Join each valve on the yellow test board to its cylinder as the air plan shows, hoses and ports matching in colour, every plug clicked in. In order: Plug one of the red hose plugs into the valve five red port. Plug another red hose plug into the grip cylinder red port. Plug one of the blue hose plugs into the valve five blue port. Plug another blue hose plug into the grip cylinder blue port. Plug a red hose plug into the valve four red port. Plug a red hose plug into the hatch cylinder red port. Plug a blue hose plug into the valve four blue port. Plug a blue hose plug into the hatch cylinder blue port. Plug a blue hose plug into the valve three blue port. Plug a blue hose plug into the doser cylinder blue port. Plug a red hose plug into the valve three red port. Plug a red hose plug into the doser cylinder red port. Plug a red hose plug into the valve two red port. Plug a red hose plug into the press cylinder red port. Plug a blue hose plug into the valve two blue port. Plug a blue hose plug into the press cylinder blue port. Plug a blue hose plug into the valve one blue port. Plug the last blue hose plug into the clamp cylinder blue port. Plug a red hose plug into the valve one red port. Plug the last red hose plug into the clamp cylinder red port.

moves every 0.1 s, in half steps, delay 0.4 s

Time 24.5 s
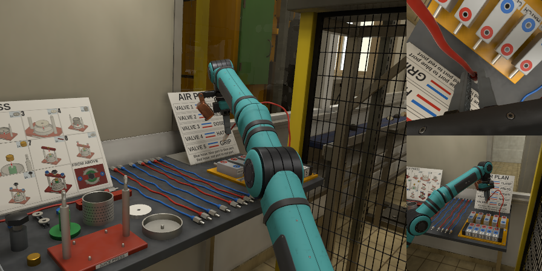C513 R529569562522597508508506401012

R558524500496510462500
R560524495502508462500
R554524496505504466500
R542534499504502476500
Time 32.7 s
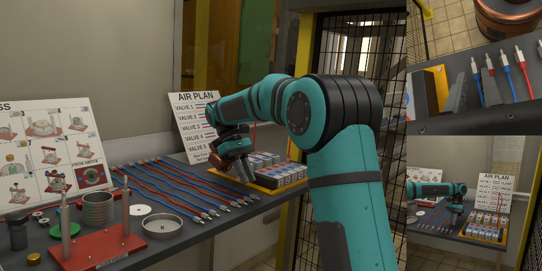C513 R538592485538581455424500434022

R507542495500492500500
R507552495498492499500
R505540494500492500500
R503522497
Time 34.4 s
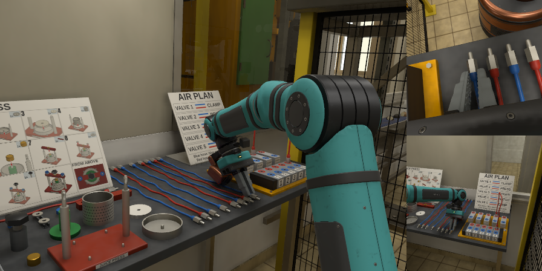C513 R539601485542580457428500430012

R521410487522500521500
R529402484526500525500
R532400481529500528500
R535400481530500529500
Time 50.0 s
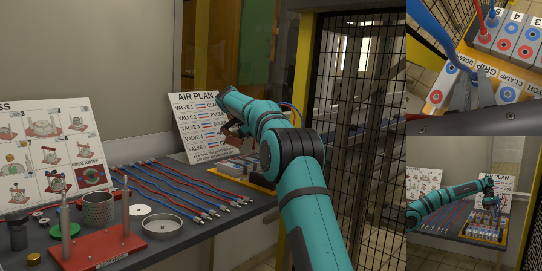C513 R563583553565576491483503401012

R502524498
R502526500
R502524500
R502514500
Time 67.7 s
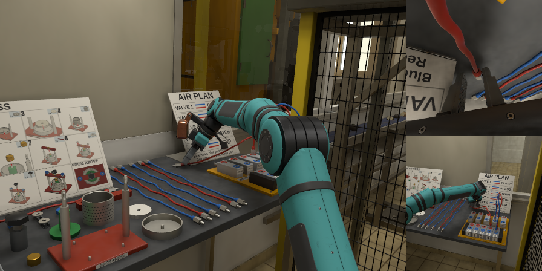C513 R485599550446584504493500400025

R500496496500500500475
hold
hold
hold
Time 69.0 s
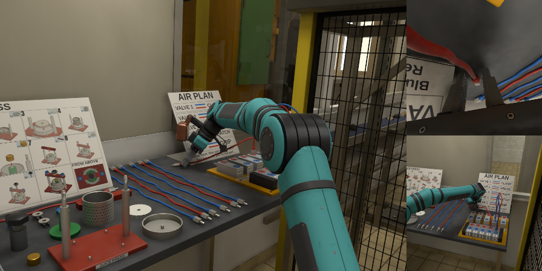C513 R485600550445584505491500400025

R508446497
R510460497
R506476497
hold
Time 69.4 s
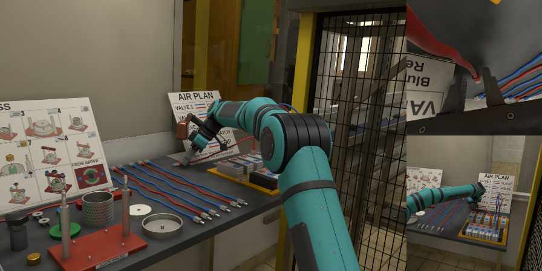C513 R485596550445584505491500400025

hold
hold
hold
R494506497500512502500
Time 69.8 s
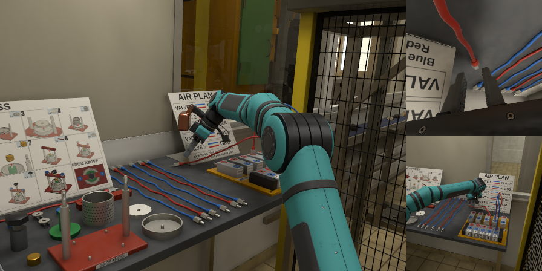C513 R487590550445584505491500400025

R488518495500524504500
R481530494500530504500
R481534495501528504500
R485534497500520502500
R491530498
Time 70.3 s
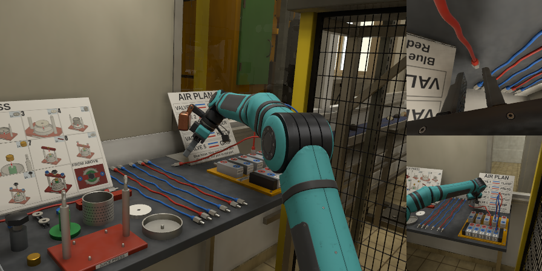C513 R486591550445583507487500401025

R496516499
hold
hold
R501494496500500500475
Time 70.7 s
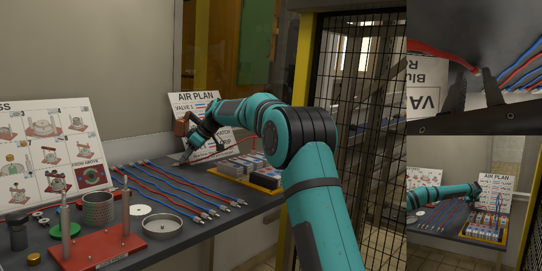C513 R483598550445582516471499404025

hold
hold
hold
hold
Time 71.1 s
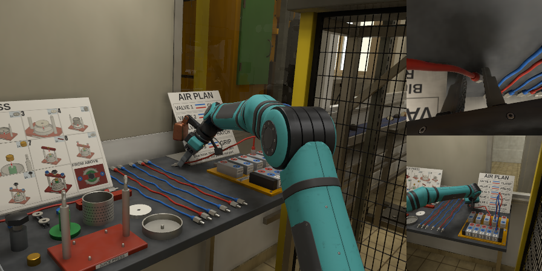C513 R482600550445582516471500404024

hold
R503472497500500494500
R510446497498498488500
R524430495497498476500
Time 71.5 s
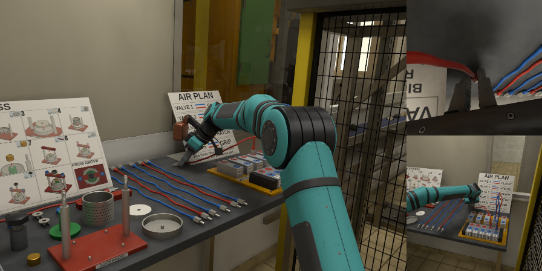C513 R482600550445582516471499404012

R539434492495496468500
R549442490494496460500
R555448488494496458500
R555452489494496456500
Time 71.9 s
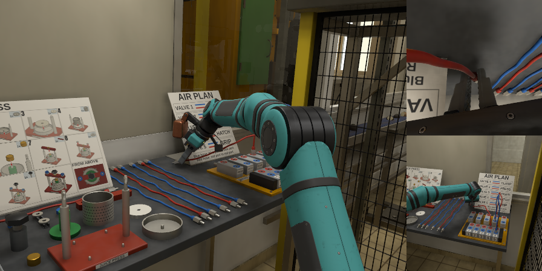C513 R483594549449585515472500404012

R557452489492494456500
R555452490492494454500
R555450489493494454500
R555452489492496455500
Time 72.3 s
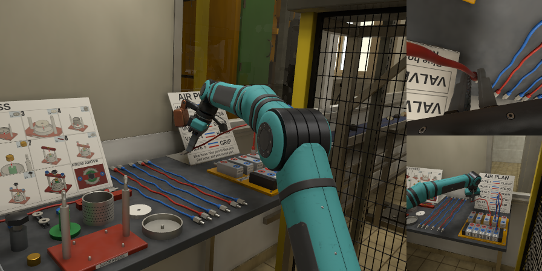C513 R493584548471595511474504403012

R557452488493496457500
R557460490493496456500
R557468489493494454500
R555484492492494455500
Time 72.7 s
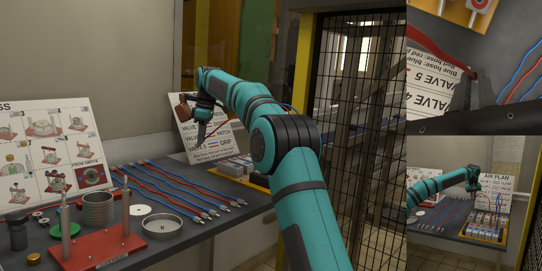C513 R503575547499600506480506402012

R558500492492496455500
R560516495493496455500
R560524495494494456500
R556526497495494460500
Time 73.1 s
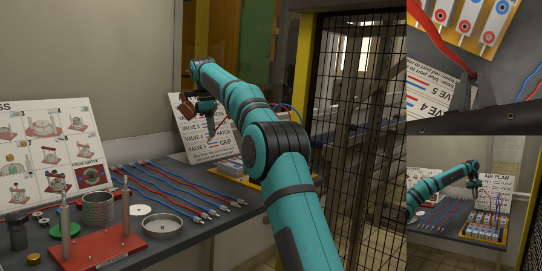C513 R513568545526597502484507401012

R550528498494496464500
R540534498495496474500
R530536497496498482500
R518524496
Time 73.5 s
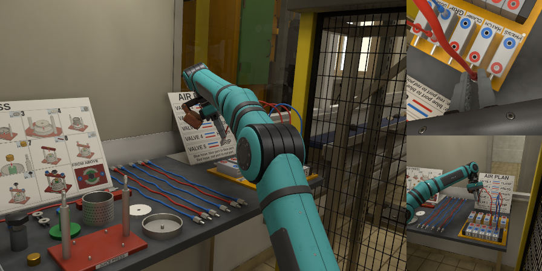C513 R524572545551586499489506401012

hold
hold
hold
R502506496500500502500
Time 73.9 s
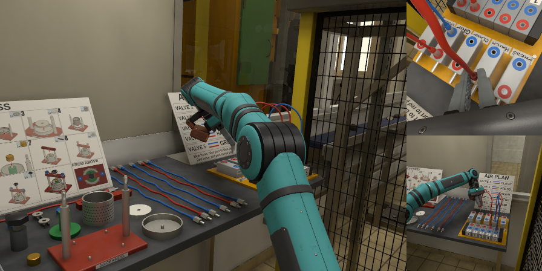C513 R531578545564577498491504400012

R502514498500500504500
R502512498
R502506498
R500508496500500502500
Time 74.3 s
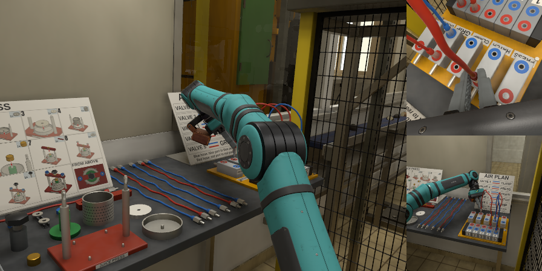C513 R532579545564577498492504400012

R500512496
R500510496
hold
R502502498
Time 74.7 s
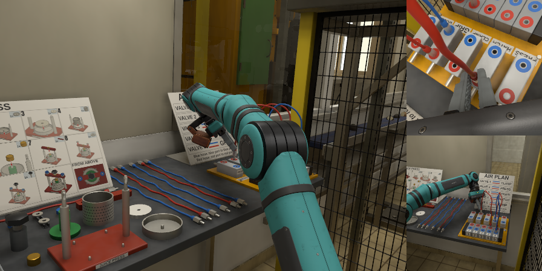C513 R532582545563578498491504400012

hold
hold
R502506500498500500500
R502512500496500502500
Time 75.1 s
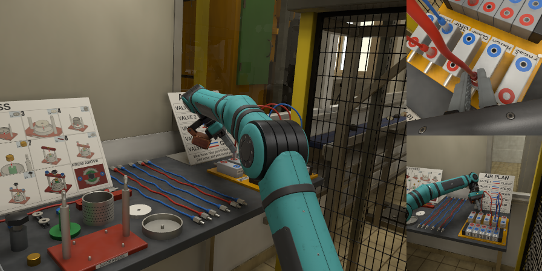C513 R532583545563578498491504400012

R502518500
R502520498
R502522498
R500526500
hold
R502514500
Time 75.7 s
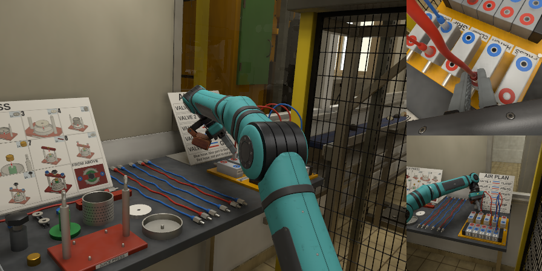C513 R532584545562578497491503400012

R502504500
R502494500
R502490500
hold
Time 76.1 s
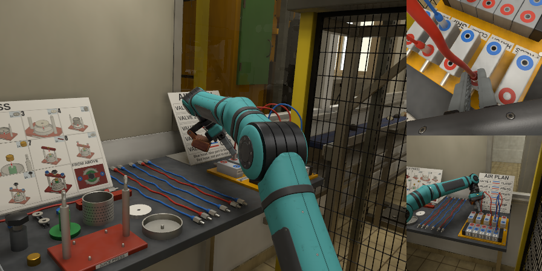C513 R532586545563578497491503400012

hold
R500494496500500500500
hold
hold
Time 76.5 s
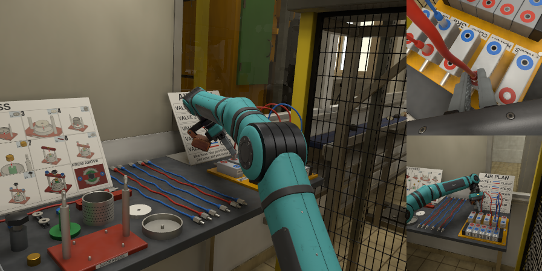C513 R532586545562579495491501400012

hold
R500496496
hold
hold
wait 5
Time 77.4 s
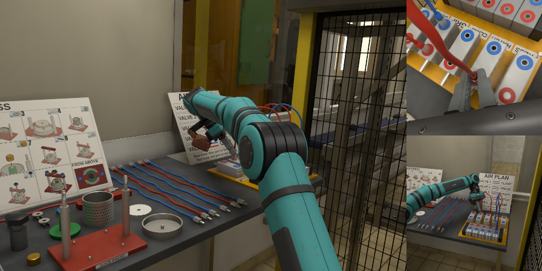C513 R532586545562579496491501400012

hold
R500496498500500500510
R500496498500500500507
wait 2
R494488497502500500500
R478470498
R456448498
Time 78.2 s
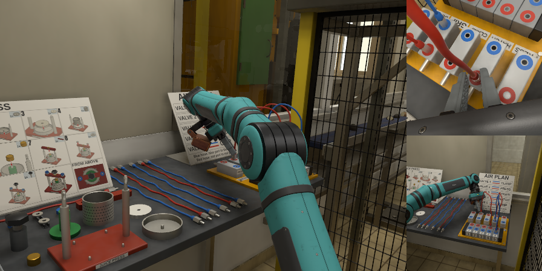C513 R532585545562579496491501400019

R438434502502504500500
R426428499506506501500
R421426495518502504500
R420430482531496507500
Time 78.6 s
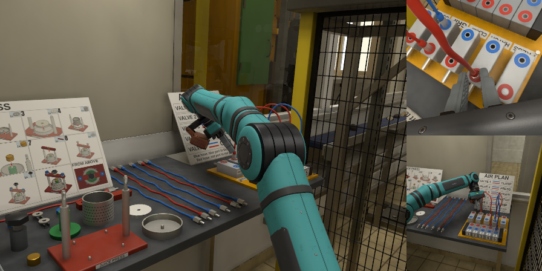C513 R528581545562579496491502400019

R417438463537496508500
R424456442529504511500
R434478422513516513500
R458498410498526514503
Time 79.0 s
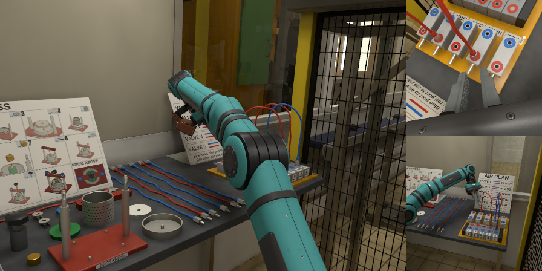C513 R513569545560580503490512401019

R491514402488532512500
R522526398484536509500
R545532395481538505500
R554538392482536504500
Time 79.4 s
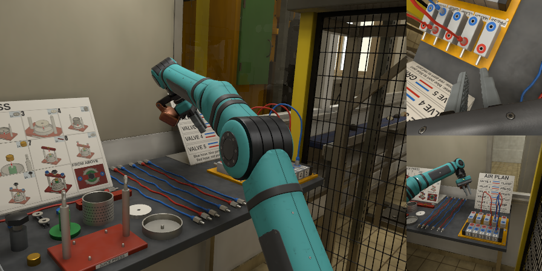C513 R501564532555583508481522404022

R557540392484534502500
R558538390485534500500
R555538393486532498500
R555540396486532499500
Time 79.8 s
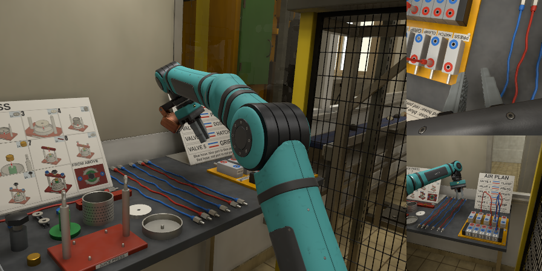C513 R507570514551585487459511410022

R554542397487530499500
R551544403489528498500
R545544415493522501500
R534544436496516501500
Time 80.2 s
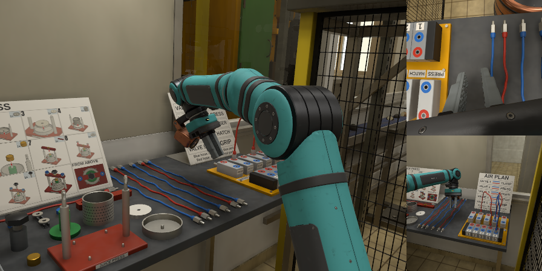C513 R517578494547583470441504419022

R521542458499510501500
R511534477500506500500
R504520490
hold
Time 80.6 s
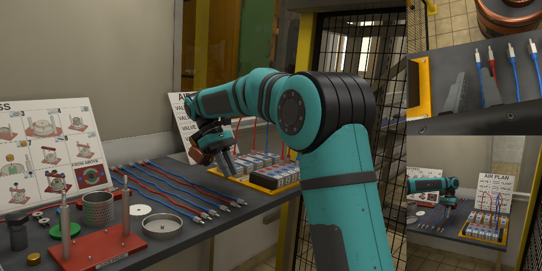C513 R526587478542581459430500429022

hold
hold
R506520497
R511542494
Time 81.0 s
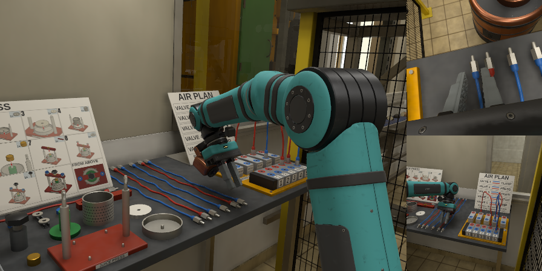C513 R527592476541581457428500431022

R513550493
R510540493
R506522494
hold
hold
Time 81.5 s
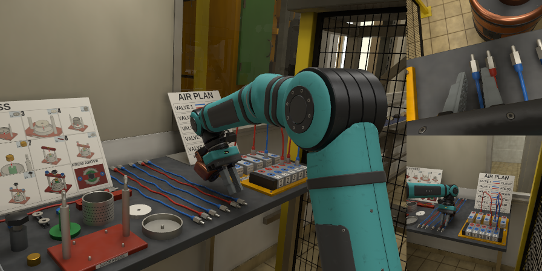C513 R529598475541581457428500431022

hold
R499498499500500500478
hold
hold
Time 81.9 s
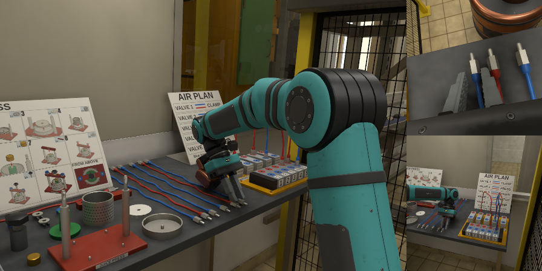C513 R529601475541581457428500431022

hold
hold
hold
R503474500506500506500
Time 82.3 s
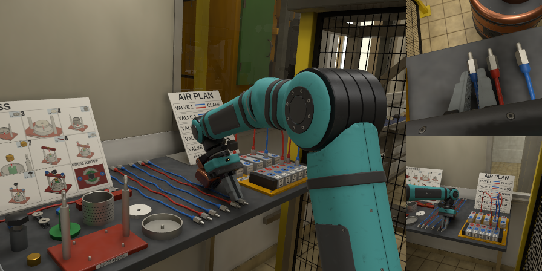C513 R529601475541581457428500431012

R509450503510500510500
R520430511519500515500
R532430519524500521500
R540436530527500526500
R546440533530500529500
